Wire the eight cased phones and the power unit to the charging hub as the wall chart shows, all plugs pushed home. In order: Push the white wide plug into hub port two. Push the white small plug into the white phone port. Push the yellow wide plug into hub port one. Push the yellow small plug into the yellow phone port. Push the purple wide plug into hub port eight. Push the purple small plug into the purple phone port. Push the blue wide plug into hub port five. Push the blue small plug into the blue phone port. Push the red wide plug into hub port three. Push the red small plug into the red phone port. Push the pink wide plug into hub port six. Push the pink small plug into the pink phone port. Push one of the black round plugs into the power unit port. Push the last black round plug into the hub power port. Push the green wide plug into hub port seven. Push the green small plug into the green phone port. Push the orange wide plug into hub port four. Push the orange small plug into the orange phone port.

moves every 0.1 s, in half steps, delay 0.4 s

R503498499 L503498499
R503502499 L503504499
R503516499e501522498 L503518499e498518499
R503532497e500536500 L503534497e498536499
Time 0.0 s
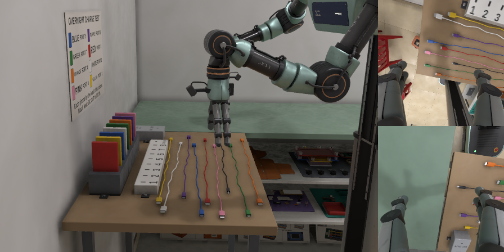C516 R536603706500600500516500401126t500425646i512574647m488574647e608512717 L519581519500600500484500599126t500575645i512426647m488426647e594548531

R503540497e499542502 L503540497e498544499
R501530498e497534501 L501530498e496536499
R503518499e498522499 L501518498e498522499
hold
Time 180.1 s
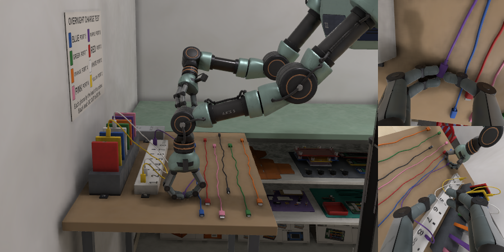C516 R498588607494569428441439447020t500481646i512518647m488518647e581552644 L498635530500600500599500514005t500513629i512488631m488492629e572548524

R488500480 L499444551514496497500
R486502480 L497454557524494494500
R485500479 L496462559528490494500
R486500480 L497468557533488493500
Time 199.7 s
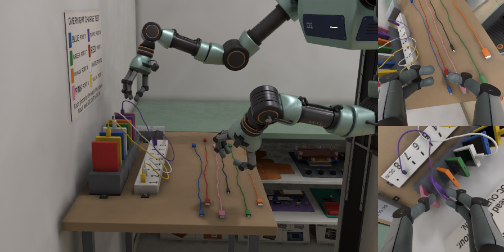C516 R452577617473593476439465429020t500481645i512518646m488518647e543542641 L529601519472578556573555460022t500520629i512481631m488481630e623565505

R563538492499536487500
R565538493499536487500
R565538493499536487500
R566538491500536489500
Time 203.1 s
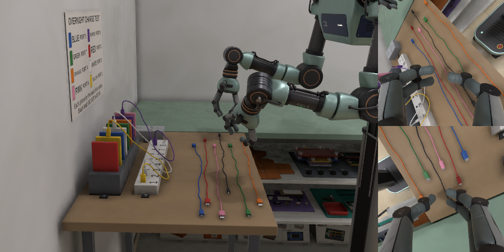C516 R536604662490599495408492537020t500481645i512518646m488518647e618565668 L539601571484578560563555446022t500520629i512481631m488481630e627565537

hold
hold
hold
Lt500500501m500500501
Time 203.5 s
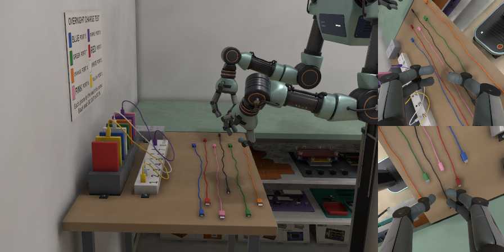C516 R535604662490599495407493537020t500481645i512518646m488518647e618565669 L538601571484578560563555446022t500520629i512481631m488481630e627565538

Lt500507508i500493507m500493508
Lt500524516i500475516m500475516
Lt500539516i500462516m500462516
Lt500542508i500458508m500458508
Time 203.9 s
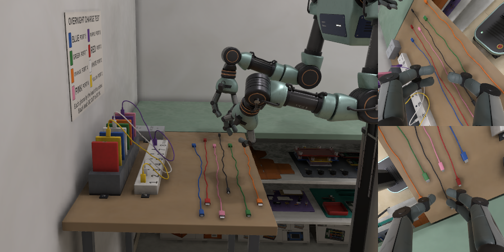C516 R535604662490599495407493537020t500481645i512518646m488518647e618565669 L538601571484578560563555446022t500520629i512481631m488481630e627565538

Lt500529501
Lt500518498i500482498m500482498
hold
Lt500504499
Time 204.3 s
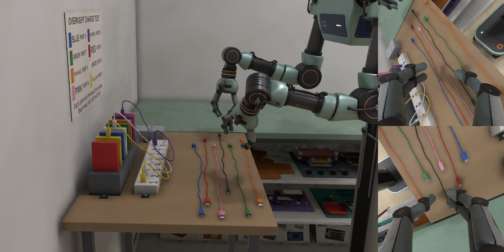C516 R535604662490599495407493537020t500481645i512518646m488518647e618565669 L539601571484578560563555446067t500542645i512458646m488458646e627565538

Rt500499500i500501500m500501500
Rt500490504i500510504m500510503
Rt500475505i500527505m500528505
Rt500459503i500545502m500543502
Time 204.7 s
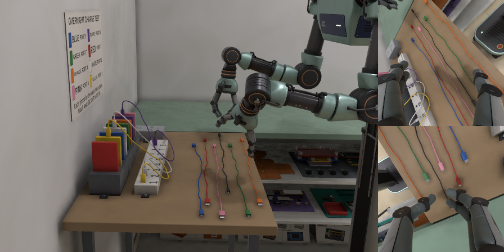C516 R535604662490599495407493537020t500481645i512518646m488518647e618565669 L538601571484578560563555446126t500574646i512428647m488427647e627565538

Rt500455497i500545497m500542498
Rt500469496i500531495m500531495
Rt500483496
hold
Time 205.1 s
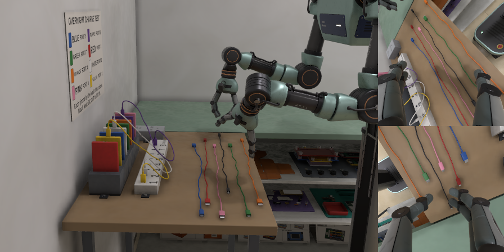C516 R535604662490599495407493537040t500471649i512528650m488528650e618565669 L538601571484578560563555446126t500575646i512426647m488426647e627565538

Rt500497499m500503499
Rt500504499i500496500m500496500 Lt500495500i500505500m500505500
R494502498t500511499i500488500m500489500 L496496500t500488500i500512500m500512500
R487506495501498498500t500511499m500489499 L487492499502502501500t500489500i500512500m500511500
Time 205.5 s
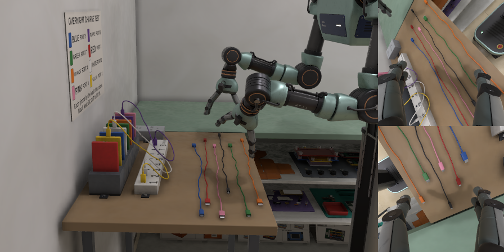C516 R535604662490599495407493537126t500427647i512572647m488571648e618565669 L538601571484578560563555446126t500575646i512426647m488426647e627565538

R478508491501496498500t500510499i500490499m500490499 L478490500503502499500t500490500i500511500m500511500
R472510489503494499500t500507500i500490500m500490500 L474490501503502499500t500493500i500511500m500511500
R471512487503494497500t500506500i500489500m500488500 L471488502504502500500t500494500i500511500m500511500
R471512487501494496500t500506500i500488500m500488500 L474486501504502500500t500495500i500511500m500511500
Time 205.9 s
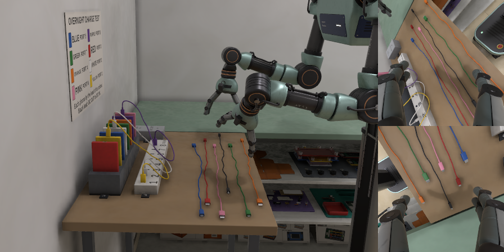C516 R535605662490599495407493537120t500431646i512568647m488568647e618565668 L538601571484578560563555446120t500570646i512432647m488432647e626565538

R472512489501494498500t500506500i500489499m500489499 L474486501504502500500t500494500i500511500m500511500
R472512489503496499500t500507500i500489494m500488493 L474488501503502499500t500493500i500511500m500511500
R472512489503496499500t500508500i500488488m500488488 L473486502503502499500t500492500i500512500m500511500
R470512488501494498500t500509498i500488485m500488485 L471486502504502500500t500491500i500512500m500511500
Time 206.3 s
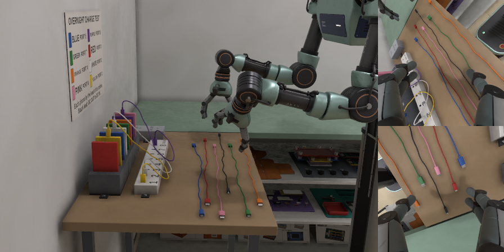C516 R529607659493600496406495533095t500442646i512554647m488554647e611564665 L532599571485577562563556446095t500558646i512447647m488446647e620564537

R470512488501494496500t500509494i500489489m500490490 L472488500504502500500t500491500i500512500m500512500
R470512488503494497500t500509491i500490495m500490495 L472488500504502501500t500491500i500512500m500512500
R472512489t500510488i500490499m500490499 L471486502502502501500t500491500i500513500m500513500
R474512490501496498500t500511489i500495500m500495500 L473486502503502499500t500489499i500512499m500513499
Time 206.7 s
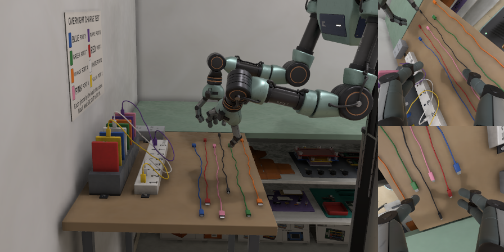C516 R522610657495600497405496530071t500450646i512539641m488538640e604562662 L526596572487575565562557446074t500551646i512460647m488459647e613563537

R474514490501496498500t500509493i500495500m500495500 L473486502504504500500t500488499i500506499m500506499
R476514491503496499500t500507497i500496500m500496500 L473488502504504500500t500487500i500504500m500505500
R482518491t500506499 L472486500t500488500
R484520492500496500500t500505500 L472486500503502499500t500499500i500502500m500502500
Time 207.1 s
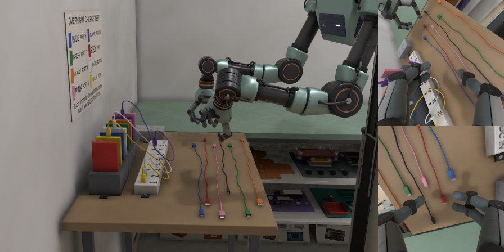C516 R515614655497600499403498526046t500463637i512525631m488525631e596559660 L519594572488573567562558447049t500540646i512474647m488473647e606560537

R485520494 L473486502504502500500t500495498i500506498m500506498
R484518496500498500500t500506498i500497498m500497498 L475488503504502500500t500498499i500501499m500502499
R489514496t500504500i500499500m500499500 L480490501t500491498i500504499m500505499
R493508495t500503499i500497499m500497499 L487490501502500501500t500488497i500507498m500507498
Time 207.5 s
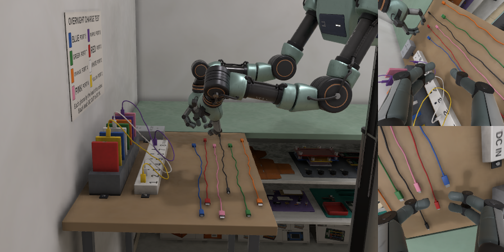C516 R510617652499600500403499523030t500473629i512520631m488520631e590556658 L513591572490572569561559447027t500525646i512481647m488481647e598557537

R499504497t500506497i500494498m500495498 L496494500t500487496i500509497m500509497
Rt500501501i500501501m500501501 Lt500502501i500497501m500497501
Ri500503501 Lt500507504i500492503m500492503
Lt500508504m500492503
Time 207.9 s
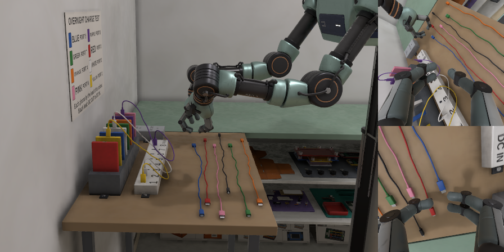C516 R506622651500600500402500522022t500479628i512518630m488518630e585553658 L507589572492570571560560448019t500521644i512484645m488484646e592553537

Li500496501
Rt500499500m500501500
L502498501m500499500
hold
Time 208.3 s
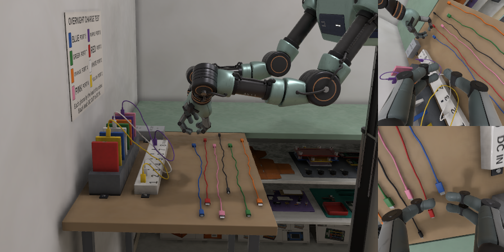C516 R506623651500600500402500522019t500481629i512517630m488517630e585552658 L506588572492569572560561448012t500516644i512486645m488486646e591553537

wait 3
L501498503
hold
hold
R502500501
R504510501
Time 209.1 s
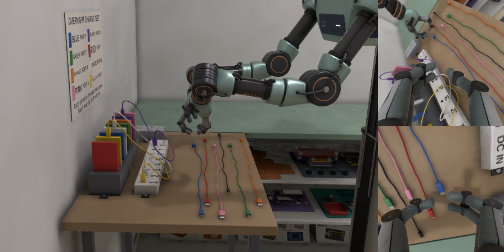C516 R506623651500600500402500522022t500480629i512519630m488519631e585552658 L506588572492569572560561448020t500519646i512482646m488482647e591553537

R503522503
R501534503500502500500
R502538501
R502534501
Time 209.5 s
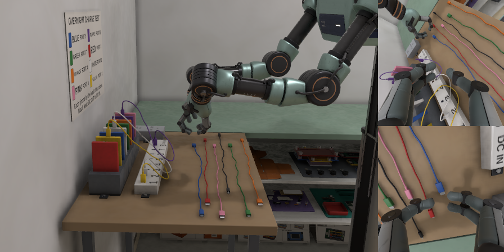C516 R505623651500600500402500522022t500480629i512519630m488519631e585552658 L506588573492569572560561448020t500519646i512482646m488482647e591553537

R502526501
R502516501
R504512500
hold
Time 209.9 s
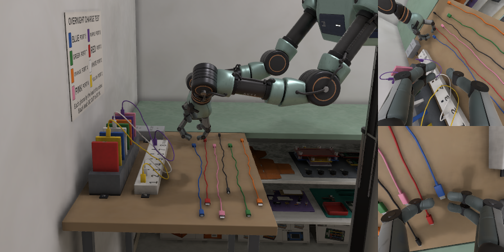C516 R506630651500600500403500522022t500480629i512519630m488519631e583551658 L506588573492569572560561448020t500519646i512482646m488482647e591553537

hold
hold
hold
R502498501
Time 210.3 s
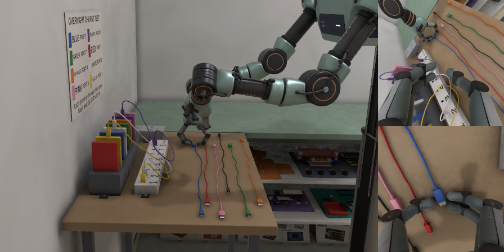C516 R505635651500600500403500522022t500480629i512519630m488519631e581550658 L506588573492569572560561448020t500519646i512482646m488482647e591553537

R502500501
hold
R504500501
Rt500505500i500495500m500495500
hold
Rt500505500i500495500m500495500
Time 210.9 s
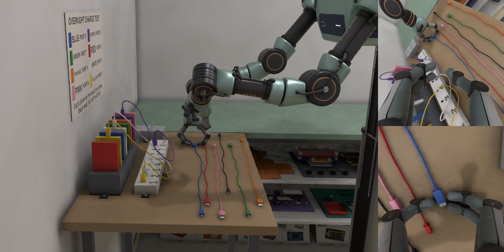C516 R505635651500600500403500522022t500480629i512519630m488519631e581550658 L506588573492569572560561448020t500519646i512482646m488482647e591553537

Rt500503500i500495500m500495500
Rt500498500i500495500m500500501
Rt500499500i500499500m500499500
Rt500503497i500498498m500497498
Rt500508496i500496497m500495497
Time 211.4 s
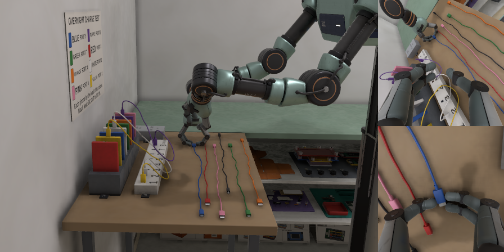C516 R505635651500600500403500522013t500484629i512515630m488515630e581550658 L506588573492569572560561448020t500519646i512482646m488482647e591553537

Rt500508495i500495497m500494497
Rt500508496i500494497
Rt500508496
Ri500493497
